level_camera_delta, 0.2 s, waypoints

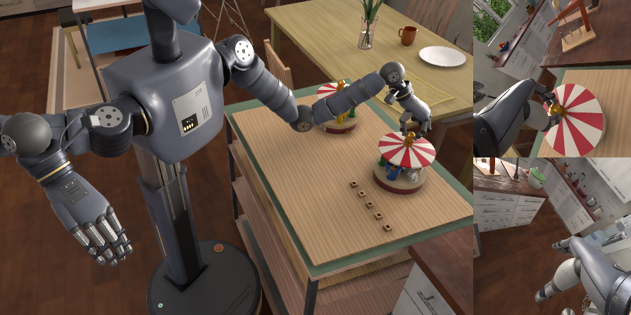R -272 574 441, 0 100 0, 76 0 -65, 96, tips 15 -12 123, 21 106 124, 4 106 125, -13 107 122, -28 104 102. L 530 829 1003, 0 100 1, -89 -1 45, 20, tips 15 -28 124, 24 -63 125, 6 -64 125, -10 -40 57, -22 -41 52. Base. Camera 1903, -4 67 74, 100 5 0

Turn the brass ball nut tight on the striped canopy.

R500499499500500500500 L501500500499554501485t501487496i499506498m500505498r500500500l500499498 B500500500
